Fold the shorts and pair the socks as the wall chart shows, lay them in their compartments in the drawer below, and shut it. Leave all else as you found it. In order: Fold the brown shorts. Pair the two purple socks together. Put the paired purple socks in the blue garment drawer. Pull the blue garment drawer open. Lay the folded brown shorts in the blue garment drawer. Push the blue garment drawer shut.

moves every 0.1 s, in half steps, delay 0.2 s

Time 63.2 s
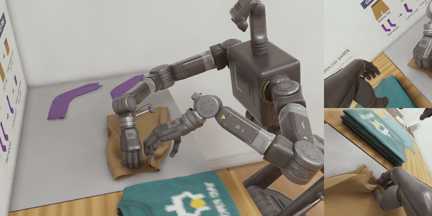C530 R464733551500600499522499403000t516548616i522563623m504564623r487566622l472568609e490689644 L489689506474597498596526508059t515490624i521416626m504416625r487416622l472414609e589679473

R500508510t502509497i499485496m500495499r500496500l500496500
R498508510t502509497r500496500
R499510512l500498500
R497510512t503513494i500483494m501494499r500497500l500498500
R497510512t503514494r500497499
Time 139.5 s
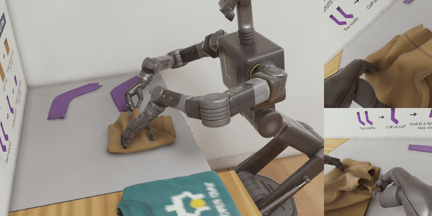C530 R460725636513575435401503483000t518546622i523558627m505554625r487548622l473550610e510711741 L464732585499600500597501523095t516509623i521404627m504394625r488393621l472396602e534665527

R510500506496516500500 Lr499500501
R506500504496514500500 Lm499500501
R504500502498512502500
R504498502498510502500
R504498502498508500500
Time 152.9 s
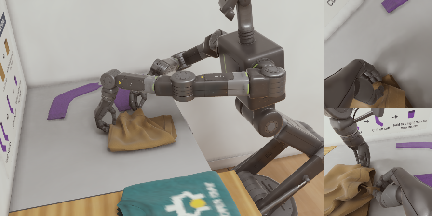C530 R461726638501572430400502501000t518546621i523558627m505554625r487548622l473550610e514715742 L433730615536593508590463520002t517456619i521441622m504436623r488435622l472434609e512673587

Lt503480490i500514495r500503500l500503500
L504498498500500500500t504476486i500518493m501507498r500503500l500503500
Lt504476486i499520493m501507498r500504500l500503500
L504498500t504475485i498522492m501508498r500504500l500503500
Lm500508497r500503500l500503500
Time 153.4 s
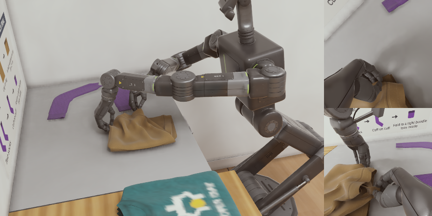C530 R461726638501572430400502501000t518546621i523558627m505554625r487548622l473550610e514715742 L433730615537593508590463521000t517448616i523443623m504442622r488440621l472438609e512673588

Lt504477486i497520491m500509497r500504500l500504500
Lm500509497
Lt506476485i499521490m501510497r500503500l500503500
Lt506476484i500522490r500502500
Lt506475484m501511496r500502500l500502500
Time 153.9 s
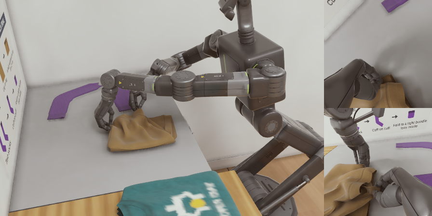C530 R461726638501572430400502501000t518546621i523558627m505554625r487548622l473550610e514715742 L433730615537593508590462521000t515448618i520444624m503443624r487445622l472443609e512673588

Li498522490m501511495r500502500
Lt506474483i498523489m501511495r500502500l501502500
Lm501512495r500502500
Lt506474482i499524488
Lm501513494r500502500l500501500
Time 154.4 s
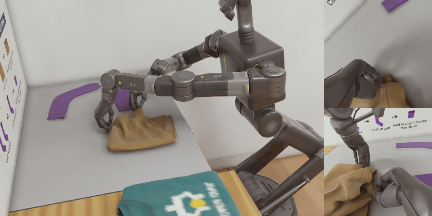C530 R461726638501572430400502501000t518546621i523558627m505554625r487548622l473550610e514715742 L433730615537593508590462521000t516447618i522445625m504443625r487447622l473446609e512673588

Lt506474482l500501500
Li498524488
L502496498500500502500
R504498498 L500494500500500504500
R506498498 L496492500498500506500t506473482
R506498498 L494490500498500508500l500501500
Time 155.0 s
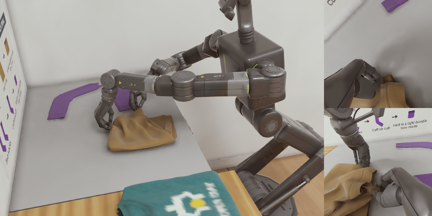C530 R461726638501572430400502501000t518546621i523558627m505554625r487548622l473550610e514715742 L433729615536593508591463521000t515447618i522445625m504444625r487449622l473447609e512673587

R506498498 L492490500497500510500i497524488
R506498498 L490488499497500512500
R508498498 L488488499497500512500
R508498498 L488488499499500512500
R506498498 L488488501499500512500
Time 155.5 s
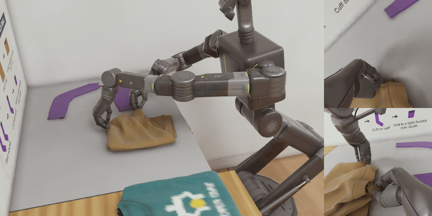C530 R462726638501572430400502501000t518546621i523558627m505554625r487548622l473550610e515715742 L429727615528596506593471522000t515447619i522445625m504444625r487449622l473448609e512672586

R506498498 L488488499497500512500
R506498498 L488488499497500510500
R506498498 L490488499497500510500t506473481
R508498498 L490488499497500510500
L492490498497500510500
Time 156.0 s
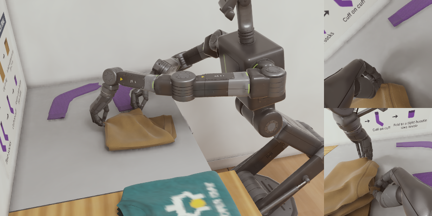C530 R463726638500572430400501501000t518546621i523558627m505554625r487548622l473550610e515715742 L425725616519598504596481522000t515447619i522445625m504444625r487449622l473448609e512672585

L494492496m501513494
R506498498m499487493
Lr500501499
Rt504535477 Li497525488
Ri496468485m503491495 Lt506472481r500501500
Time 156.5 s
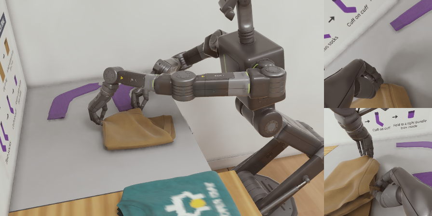C530 R464726637500572430400501501000t518547621i522559627m503553625r487548622l473550610e515716741 L423724616514599503596485522000t515448619i522445625m503445625r487449622l473448609e512671584

Rl500499500 Lr500501500l500501500
Lt506471480i497525487m502513493
hold
R506500500m501493497 L502498496
R508502500 L504500496500500500500
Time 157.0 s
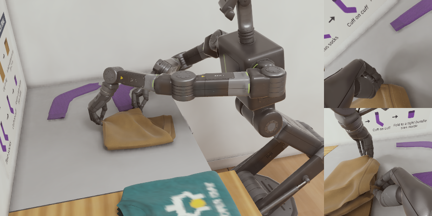C530 R464726637500572430400501501000t519549621i523561628m504548622r487548621l473549610e515716741 L423724616514599503596486522000t515448619i522446625m503445626r487450622l473449609e512671584

R510502501 L504504496500500498500
R510504501m501493496r500499500 L506506496
R510504501500498500500i495466484 L508508498500500498500
R512504501 L508510498500500496500r500501500
R512504501 L508510498502500496500
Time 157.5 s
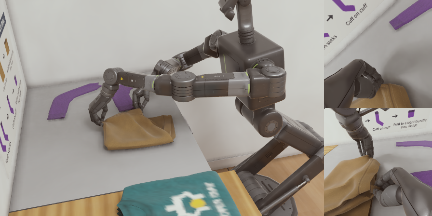C530 R465727638501572430400501501000t519549621i524561628m505548623r487547622l473549610e516716742 L424726616516599503596484522000t515448619i522446625m504445626r487450622l473449609e512672584

R512504501 L508510498502500496500
R512504501502498498500 L508510496
R510504501 L506508496500498498500
R508502500 L504504496500498498500
L504500496500500498500
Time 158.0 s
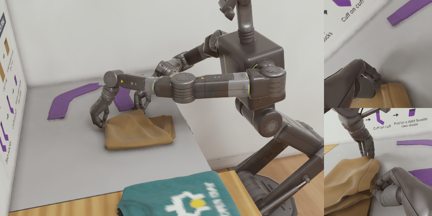C530 R467729638501572431400501500000t520549621i524561628m505548623r487547621l473549610e517716743 L426729617519598505596481522000t515448619i522446625m504445626r487451622l473449609e512674584

R506500498
R506500498
hold
hold
R502498498500500500500
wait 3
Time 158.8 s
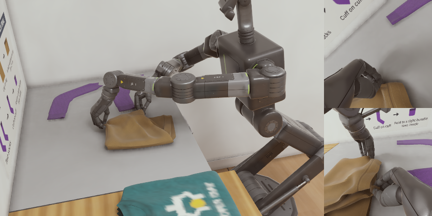C530 R467729638501572431400501500000t520549621i524561628m505548623r487547621l473549610e517716743 L426730617520598505595480522000t515448619i522446625m504445626r487451622l473449609e512674585

hold
R506498500t501528482i495469486m500494497r500501500l500501500
R508498500t498513494i496480492m500500499r500505500l499505500
R508498500500500498500t496491502i497494497m499509502r500507499l499511500
Rt496488503i498495497m500508502r500509500l500506500
Rt495480504i498498497m500514503r500512501l500509500
Rt495486503i498495497m500509502r500505501l501504500
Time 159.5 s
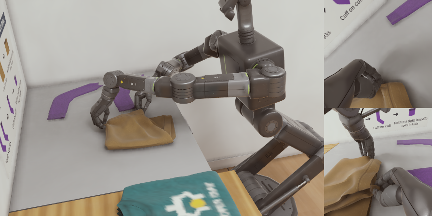C530 R467729638501572431400502500000t518544622i522562627m504554624r487553621l472557609e517716743 L426730617520598505595480522000t515448619i522446625m504445626r487451622l473449609e512674585

Rt498489501i499503498m500511501r500507500l500507500
Rt500498500i500503500m500502500r500503500
Rt501496500i501508501m500505500r500508500l500508500
Rt501499499i500504501m500500499r500504500l500504500
R502496504498500500500t501494500i500507501m500505500r500507500l500507500
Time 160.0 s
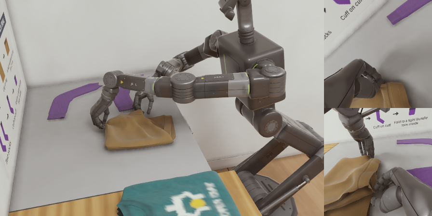C530 R468729638502572431400502500021t514529625i521563625m504565626r487564622l472566610e518716743 L426730616520598505595480522000t515448619i522446625m504445626r487451622l473449609e512674585

R501492512496500500500t500499500i500502501m500501500r500502500l500502500
R501488520494500500500t500494500i500506500m500506500r500506500l500506500
R499484522t500498500i500502500m500502500r500501500l500502500
R499482524496500500500t500495500i500505500m500505500r500505500l500505500
R499478524496500502500t500498500i500502500m500501500r500501500l500501500
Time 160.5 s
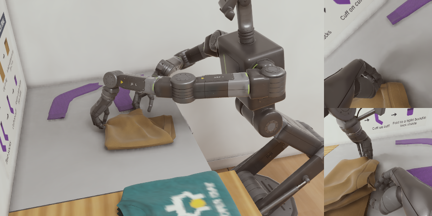C530 R467727642502570428400503500033t515523624i521571625m504571625r487571622l472573610e520713748 L426730616520598505595480522000t515448619i522446626m504445626r487451622l473449609e512674585

R499474526494500502500t500495500i500504500m500504500r500505500l500504500
R497472526i500503500m500503500
R499480518498500500500
hold
hold
